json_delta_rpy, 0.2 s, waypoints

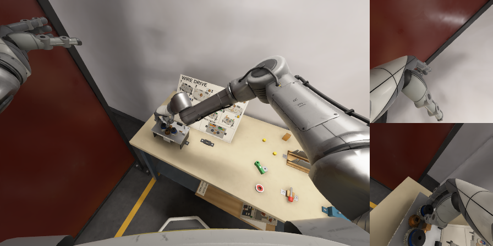R 644 88 129, 0 0 -100, 52 85 0, 24, tips 15 30 134, 26 71 136, 7 70 136, -11 43 71. L 552 290 635, 83 -56 -10, -56 -82 -7, 104, tips 9 10 133, 25 -112 135, 6 -113 135, -11 -113 131. Base. Camera 131 -2 781, 62 -3 -78, -5 -100 0

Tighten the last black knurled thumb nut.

{"right": {"position": {"x": -0.2, "y": 0.8, "z": -0.8}, "rotation": {"roll": -0.1, "pitch": 0.1, "yaw": -6.0}, "grip": 0.06, "thumb": {"thumb_x": 1.6, "thumb_y": 13.6, "thumb_z": -3.1}, "index": {"index_x": -0.7, "index_y": -9.2, "index_z": -1.7}, "middle": {"middle_x": 0.0, "middle_y": -8.5, "middle_z": -2.6}, "ring": {"ring_x": 0.0, "ring_y": 0.0, "ring_z": -2.0}}, "left": {"position": {"x": 0.1, "y": 0.5, "z": -0.1}}}
